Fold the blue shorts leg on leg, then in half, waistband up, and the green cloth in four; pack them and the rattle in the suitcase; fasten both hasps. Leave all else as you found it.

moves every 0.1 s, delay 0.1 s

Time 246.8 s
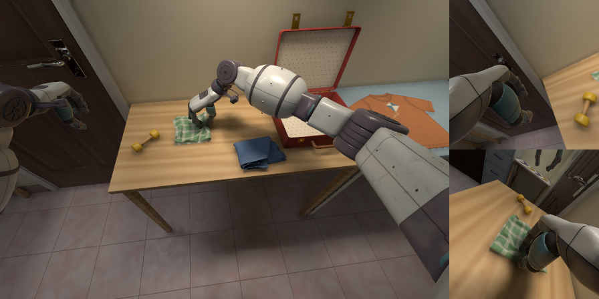C555 R476646387497600499401497489011t521536654i530568655m506568654e589590323 L384604353494598520530521407040t522473653i529412655m506412655e361614223 E494554

Rt500511499i500494500m500495500
Rt500511499i500494499m500495500
Rt500510499i500496499
Rt500510499
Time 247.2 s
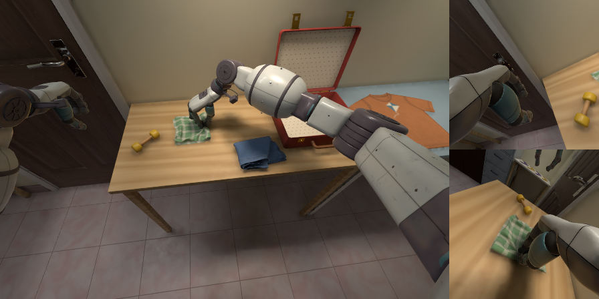C555 R475646387497600499401497489000t521542655i530562655m506562655e588590323 L385604353494598520530521407040t522473653i529412655m506412655e361614223 E494554

hold
Rt502519494i499490496m501494497
Rt504532488i498482492m501490495
Rt505541481i498475488m501487493
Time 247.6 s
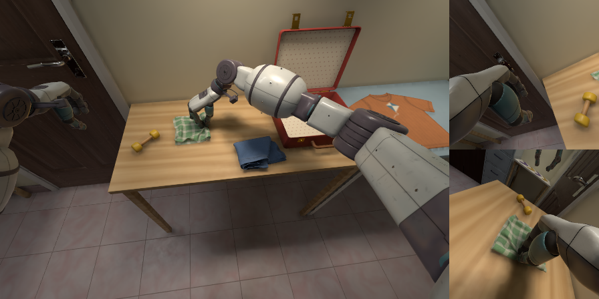C555 R475646387497600499401497489000t521545655i532561654m506560654e589590323 L385604353494598520530521407040t522473653i529412655m506412655e361614223 E494554

R499506499500499501500i496477489
Ri494481490
Ri497479489
Ri498478489m503490494
